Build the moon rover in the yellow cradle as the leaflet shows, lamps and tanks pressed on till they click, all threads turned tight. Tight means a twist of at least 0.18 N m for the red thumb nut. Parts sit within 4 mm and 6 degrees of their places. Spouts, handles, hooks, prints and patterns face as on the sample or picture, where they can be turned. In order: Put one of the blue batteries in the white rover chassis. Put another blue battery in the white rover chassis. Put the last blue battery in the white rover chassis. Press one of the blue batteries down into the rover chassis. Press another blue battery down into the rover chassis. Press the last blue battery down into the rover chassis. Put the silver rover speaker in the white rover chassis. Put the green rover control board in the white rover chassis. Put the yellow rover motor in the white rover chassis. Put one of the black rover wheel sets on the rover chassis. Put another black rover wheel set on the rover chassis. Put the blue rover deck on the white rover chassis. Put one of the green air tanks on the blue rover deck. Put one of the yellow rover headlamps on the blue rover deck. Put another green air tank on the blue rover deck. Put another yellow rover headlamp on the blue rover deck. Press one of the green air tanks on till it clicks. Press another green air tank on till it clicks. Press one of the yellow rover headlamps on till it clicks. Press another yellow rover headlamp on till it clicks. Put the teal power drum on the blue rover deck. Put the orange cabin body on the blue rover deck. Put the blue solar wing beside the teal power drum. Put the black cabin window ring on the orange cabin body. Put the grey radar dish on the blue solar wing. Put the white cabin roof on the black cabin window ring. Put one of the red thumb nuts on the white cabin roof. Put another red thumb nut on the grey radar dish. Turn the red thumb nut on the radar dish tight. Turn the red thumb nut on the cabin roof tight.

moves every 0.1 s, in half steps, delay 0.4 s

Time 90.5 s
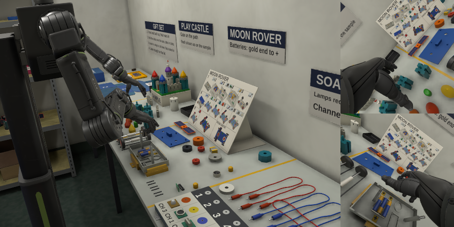C520 R456635560493599516592500538031t563569574i520616586m503610600r486591601l473565589e440591467 L439627656500600500402500479080t513510603i518411604m503410605r489410602l476412586e364531665

Rt486471511i493433518m501420486r505424501l510451505
Rt476463503i498441506m502435464r506426469l515440483
Rt475468495i501465498m502469463r504456459l512455467
Rt483479495i501490498l508483468
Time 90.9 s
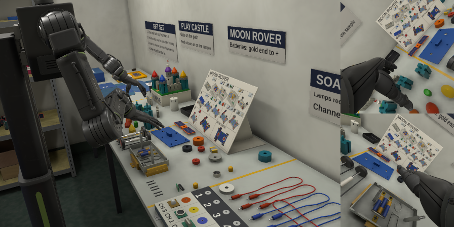C520 R456635560493599516592500538015t549583566i519609593m503613598r486615588l465596578e440591467 L439627656500600500402500479080t513510603i518411604m503410605r489410602l476412586e364531665

Rt492491497i500498499
Rt496497497m500500496r500500495l501500494
R498502498502496498500t499499499r500500496
R496510501503492494500t498498498
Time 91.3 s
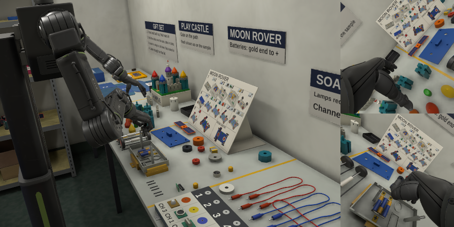C520 R456635560493599516592500538000t525545572i515540605m505537568r492534563l480533560e440591467 L439627656500600500402500479080t513510603i518411604m503410605r489410602l476412586e364531665

R494522503506486487500
R491534507511478480500
R489542508515474476500
R487548510517470474500
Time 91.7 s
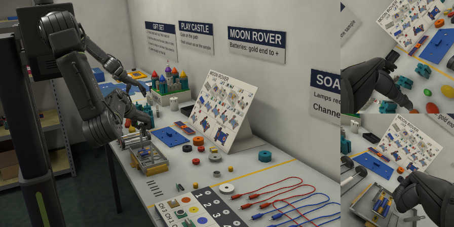C520 R456636560494598516592499539000t520539569i515540604m505537563r492534556l481532550e440591467 L439627656500600500402500479080t513510603i518411604m503410605r489410602l476412586e364531665

R489548508515472476500
R490544503512478482500
R492534501509486489500
R494522499505492495500
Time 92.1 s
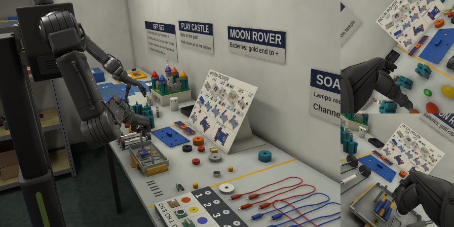C520 R455641562503598522586487549000t518537568i515540604m505537563r492534556l481532550e438591465 L439627656500600500402500479080t513510603i518411604m503410605r489410602l476412586e364531665

hold
hold
hold
hold
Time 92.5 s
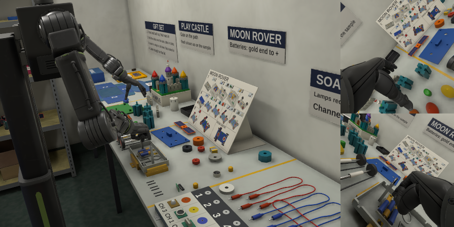C520 R454648563510595528578475558000t518537567i515540604m505537563r492534556l481532550e436591464 L439626656500600500402500479080t513510603i518411604m503410605r489410602l476412586e364531665

R499510496e505500503
R499520496502498498500
R499528496
R498530498
R498530498500500500500
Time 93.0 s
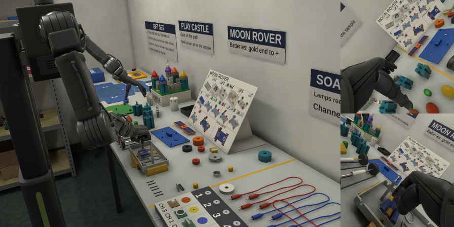C520 R454649563509595529577474559000t518537567i515540604m505537563r492534556l481532550e436591464 L439627656500600500402500479080t513510603i518411604m503410605r489410602l476412586e364531665

R497528496
R497528496
R497526494i499503501
hold
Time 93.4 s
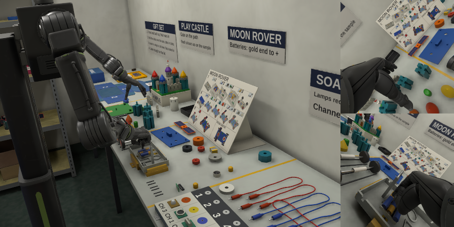C520 R454654563510595530576473559000t518537567i515540604m505537563r492534556l481532550e436592465 L440627656500600500402500479080t513510603i518411604m503410605r489410602l476412586e364531665

R499522494
hold
Ri500501500
hold
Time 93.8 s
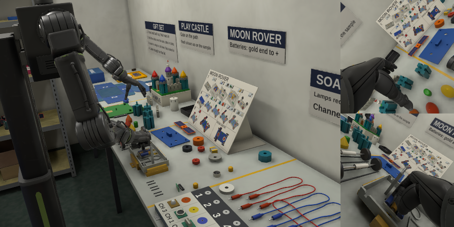C520 R454656563511595530576473559000t518537568i514541605m505537563r492534556l481532550e434592466 L439626656500600500402500479080t513510603i518411604m503410605r489410602l476412586e364531665

hold
R502504498i500496499
R504488497496498503500
R505478495496492501500
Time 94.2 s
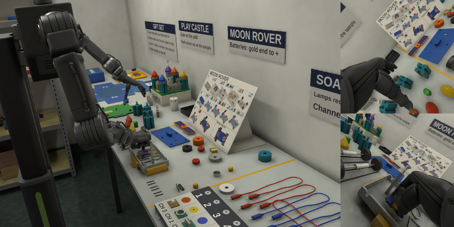C520 R453656563511595531576472559000t518537567i514542605m505537563r492534556l481532550e434592466 L439626656500600500402500479080t513510603i518411604m503410605r489410602l476412586e364531665

R505472493495482497500e536482485
R505476489493472493500i500501500
R502486488491466491500i500502501
R504494487490462489500i500501501
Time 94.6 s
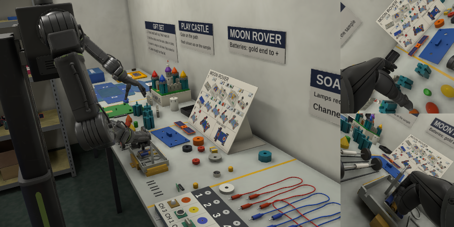C520 R454655563510595529575474560000t518537568i515539604m505537563r492534556l481532550e435592465 L440627656500600500402500479080t513510603i518411604m503410605r489410602l476412586e364531665

R506498487492460489500
R506500487492460489500
R506502487492462489500
R502508488495468491500i500501500
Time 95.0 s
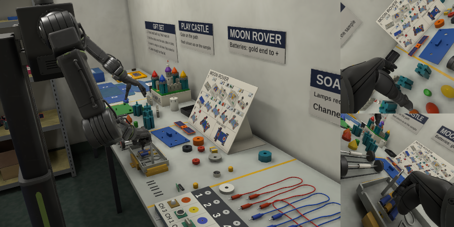C520 R455652561509596526562474574000t518537568i515540605m505537563r492534556l481532550e443588463 L439626656500600500402500479080t513510603i518411604m503410605r489410602l476412586e364531665

R503514490497474492500
R501520492
R499524494i500498500
R497526494
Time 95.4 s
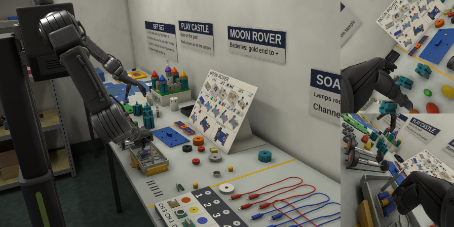C520 R456653560510596524543474586000t518537567i515540604m505537563r492534556l481532550e449584461 L440626656500600500402500479080t513510603i518411604m503410605r489410602l476412586e364531665

R497526496i500499500
hold
hold
R499520496
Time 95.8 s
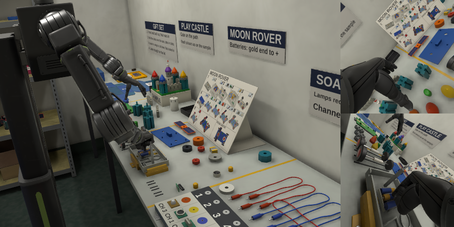C520 R456656559510596525536473589000t518537567i515540605m505537563r492534556l481532550e450584461 L439626656500600500402500479080t513510603i518411604m503410605r489410602l476412586e364531665

Ri500499500
hold
hold
R500506498i500501500e511498507
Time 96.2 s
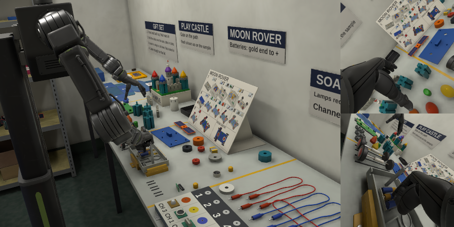C520 R456656559511596526536472589000t518537567i514541605m505537563r492534556l481532550e449584461 L439626656500600500402500479080t513510603i518411604m503410605r489410602l476412586e364531665

R502494498e516492502
R505480491
R508470483
R509480477i500501501
R507498475
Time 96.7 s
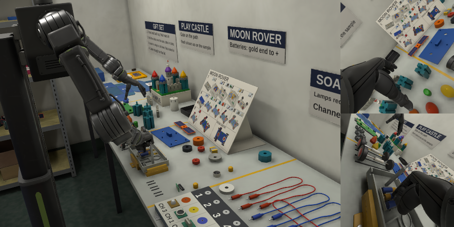C520 R456657559511596525536473589000t518537567i514541605m505537563r492534556l481532550e450584462 L439626656500600500402500479080t513510603i518411604m503410605r489410602l476412586e364531665

R503516479
R502526488
R499528494
R499526496
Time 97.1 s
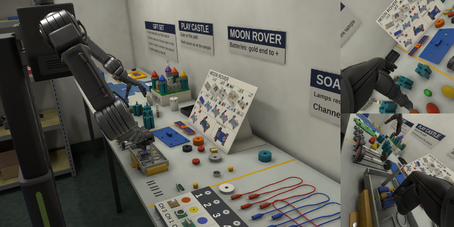C520 R457653556510596524537473589000t518537567i515540604m505537563r492534556l481532550e452581459 L440626656500600500402500479080t513510603i518411604m503410605r489410602l476412586e364531665

R499522494
R499520494498500500500
hold
hold
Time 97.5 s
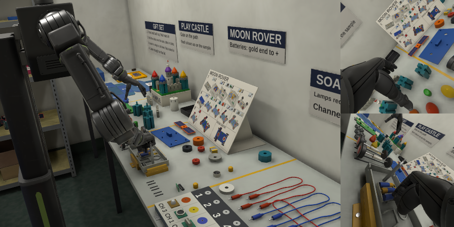C520 R458656555510596525536473589000t518537567i515540604m505537563r492534556l481532550e450582458 L439626656500600500402500479080t513510603i518411604m503410605r489410602l476412586e364531665

R502502498
R502480500i500499500
R502448502
R500416500
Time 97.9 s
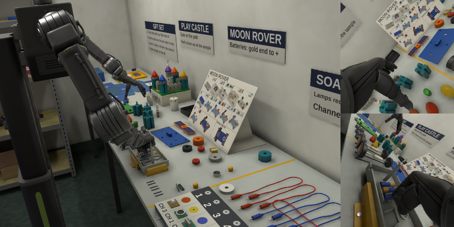C520 R457656555511596525536472589000t518537567i514541605m505537563r492534556l481532550e449583458 L439626656500600500402500479080t513510603i518411604m503410605r489410602l476412586e364531665

R497408496e542458480
R495420497
R497448496
hold
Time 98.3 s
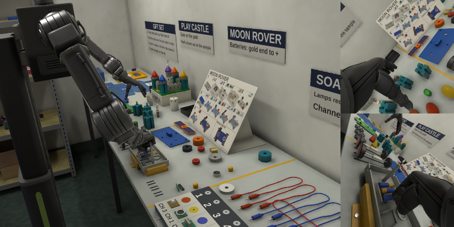C520 R458652555510596524537474589000t518537567i514540605m505537563r492534556l481532550e453580457 L440627656500600500402500479080t513510603i518411604m503410605r489410602l476412586e364531665

hold
hold
hold
hold
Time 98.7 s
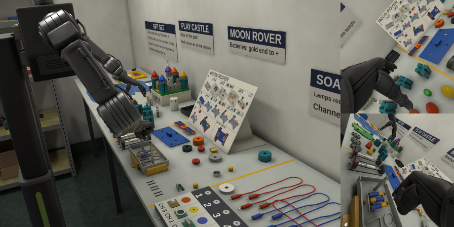C520 R458640555510596524537474589000t518537567i514540605m505537563r492534556l481532550e457575454 L439626656500600500402500479080t513510603i518411604m503410605r489410602l476412586e364531665

Rt500500506i499508502m500500503
Rt498493525i500521504m499503517
Rt496473536i502536503m499521536
Rt495457529i503540499m500541537l501500500
Rt497462512i504529496m501548523
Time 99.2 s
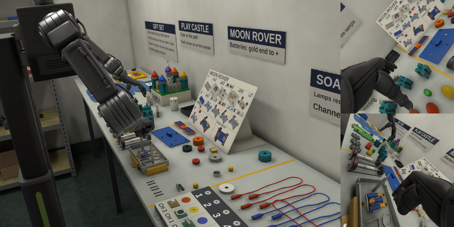C520 R458639555510596524536474589000t518537569i514541605m505537563r492534556l481532550e457575454 L439626656500600500402500479080t513510603i518411604m503410605r489410602l476412586e364531665

Rt499478501
Rt500489498i503508498m501517500
hold
hold
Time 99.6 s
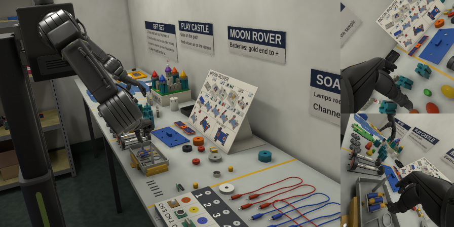C520 R458639555510596524536474589064t513500605i517581607m504573605r492534556l482532550e457575454 L440626656500600500402500479080t513510603i518411604m503410605r489410602l476412586e364531665

hold
hold
Re479510495
R498498500e456522488
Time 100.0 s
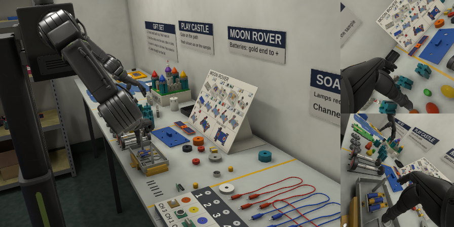C520 R458639555510596524536474589080t513490603i520588605m505589605r492534556l482532550e457575454 L439626656500600500402500479080t513510603i518411604m503410605r489410602l476412586e364531665

Re437532482
Re427534484
Re423534486
R499500496e424532492
Re443524496
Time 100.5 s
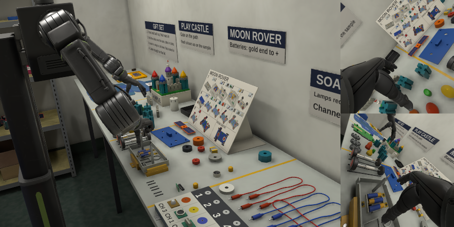C520 R458639555510597524536474589080t513490603i520589605m505590605r492534556l482532550e452578453 L440626656500600500402500479080t513510603i518411604m503410605r489410602l476412586e364531665

hold
hold
hold
hold
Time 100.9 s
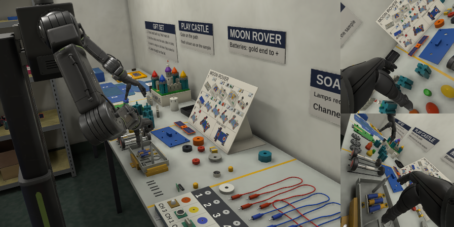C520 R458639555510597524536474589080t513490603i520589605m505590605r492534556l482532550e440583451 L439626656500600500402500479080t513510603i518411604m503410605r489410602l476412586e364531665

R501478496
R509456491
R532436480496500501500
R556430466494500503500t500502501i500497501m500496501
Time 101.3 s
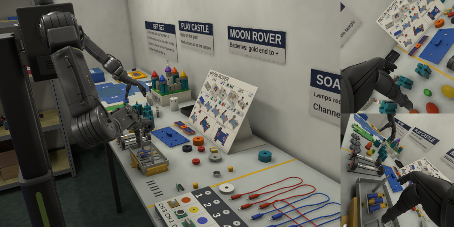C520 R458639555510596524536474589080t513490603i520589605m505590605r492534556l482532550e439583451 L440626656500600500402500479080t513510603i518411604m503410605r489410602l476412586e364531665

R584448450490500503500t500508501i500492501m500491500
R601474440491500505500t500511501i500488501m500488500
R610498434489500506500t500511501m500489500
R614510432489500506500i500495498m500488500
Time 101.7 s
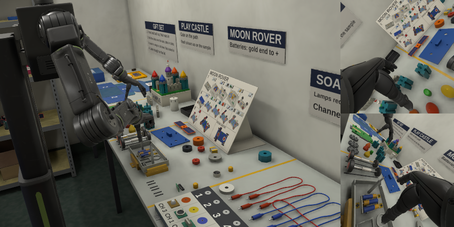C520 R462631552510597523537475590080t513490603i520588605m505589605r492534556l482532550e444579448 L439626656500600500402500479080t513510603i518411604m503410605r489410602l476412586e364531665

R614516432488500504500t500504499i500494499m500488500
R616518432488500504500t499504498i500491499m500493500
R616520432488500504500t499507499i500495500m500495500
R616520432489500506500t500510500i500495500m500497500
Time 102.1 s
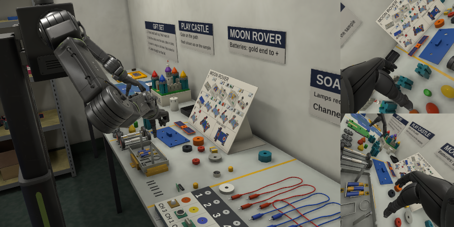C520 R479629542506598517537482591059t513503606i520575606m505574605r492534556l482532550e455566443 L440626656500600500402500479080t513510603i518411604m503410605r489410602l476412586e364531665

R616522432489500506500t500505500i500497500m500496499
R614522434488502504500t502523496i499486498m500487497r500500498l500501498
R610534436488502504500t500502500i500498500m500500501r499500500l500501500
R603548439488500504500m500503501
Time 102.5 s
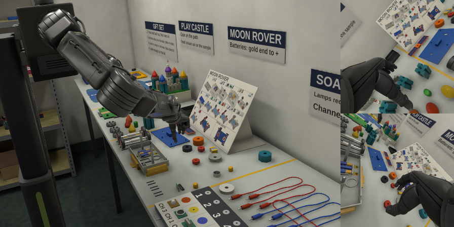C520 R498633530504599510537489592045t512510604i519568605m505566605r492534556l482532550e464556443 L440626656500600500402500479080t513510603i518411604m503410605r489410602l476412586e364531665

R586572450490500503500r500500501l500500501
R565588461
R537586477496500501500
R514572486
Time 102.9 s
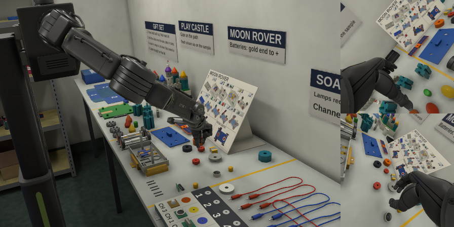C520 R517638519501600503537497593032t513518604i519562605m505562605r491534555l482533550e471553448 L440626656500600500402500479080t513510603i518411604m503410605r489410602l476412586e364531665

R501546494
R498526498
hold
hold
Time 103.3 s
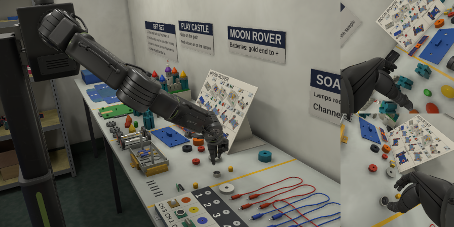C520 R526652514500600500537500593037t513514605i519564605m505564605r492534556l482533550e471563458 L440626656500600500402500479080t513510603i518411604m503410605r489410602l476412586e364531665

hold
hold
hold
R498498498
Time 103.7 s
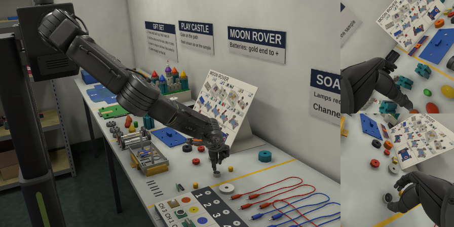C520 R526655514500600500537500593037t513514605i519564605m505564605r492534556l482533550e470566460 L440626656500600500402500479080t513510603i518411604m503410605r489410602l476412586e364531665

hold
R498498500
hold
R498498500
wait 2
R498514498
R498530498
R496540501
R498540498t500504500i500497500m500497500
R498530498t500506500i500495500m500495500
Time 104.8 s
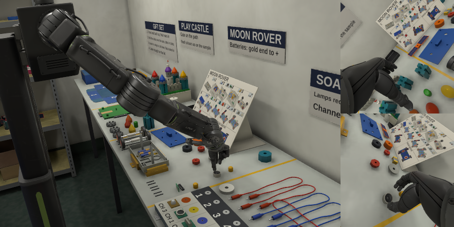C520 R526655514500600500537500593037t513514605i519564605m505564605r492534556l482533550e470566460 L440626656500600500402500479080t513510603i518411604m503410605r489410602l476412586e364531665

R498518498t500506500m500495500
Rt500505500i500495500m500495500
Rt500504500i500495500m500495500
Rt500504499i500498499m500498499r500500499
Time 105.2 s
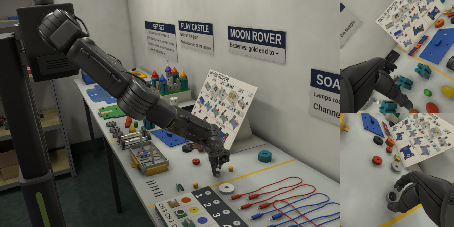C520 R526661514500600500537500593034t513516605i519563605m505563605r492534556l482533550e469571465 L440626656500600500402500479080t513510603i518411604m503410605r489410602l476412586e364531665

Rt501509498i500497499m500497499r500500498l500500498
Rt501514496i500495499m500495498r500500497l501500498
Rm500494498
Ri499493499m500493498r500500498l501500498
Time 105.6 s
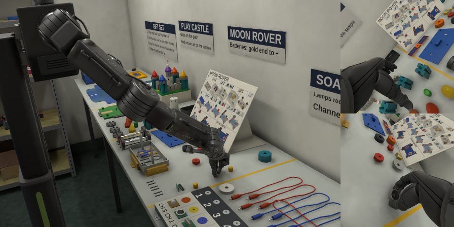C520 R526663514500600500537500593024t513521605i520557605m505557606r492534556l482533550e468572466 L440626656500600500402500479080t513510603i518411604m503410605r489410602l476412586e364531665

Ri499493498m499492498r500500498
Rr500500498l500500498
Rr500500498l500500498
R496488501
